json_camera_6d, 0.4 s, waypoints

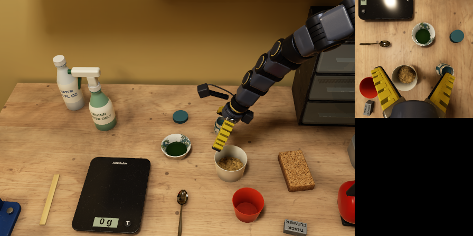R 102 33 912, -41 63 66, 17 -66 73, 88. Camera 824, -7 -68 -73
{"arm": {"position": [0.102, 0.033, 0.912], "rotation": [-0.895, -0.415, -0.162, 0.171, -0.657, 0.734], "gripper": 0.088}}

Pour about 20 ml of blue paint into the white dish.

{"arm": {"position": [0.124, 0.017, 0.959], "rotation": [-0.790, -0.610, -0.065, 0.449, -0.648, 0.615], "gripper": 0.088}}
